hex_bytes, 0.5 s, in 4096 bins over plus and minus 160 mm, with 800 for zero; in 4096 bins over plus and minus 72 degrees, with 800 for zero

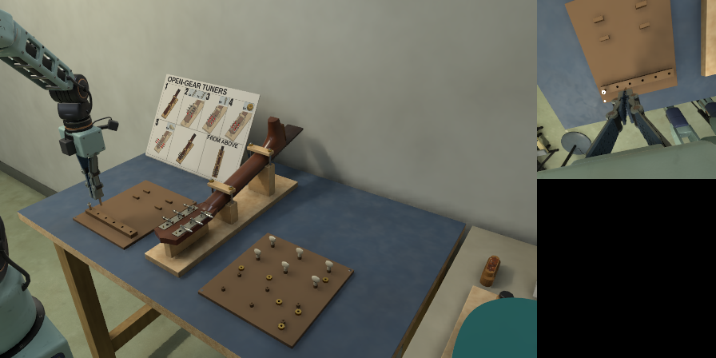R -469 574 957, -1 100 1, 81 1 -59, 2. Base. Camera 672, -1 50 87, 100 2 0

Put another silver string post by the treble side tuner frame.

853D4963B800800800FFF800800800
